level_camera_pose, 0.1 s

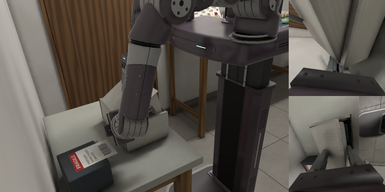R -66 353 746, -21 97 -11, 86 23 46, 61. L -133 429 620, -35 57 74, 24 82 -52, 9. Base. Camera 1346, -4 46 89, 100 8 0
R483588437479597489586523546061 L467607405465557574524582448009 B500500500

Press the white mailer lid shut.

R486591438476596487585527545065
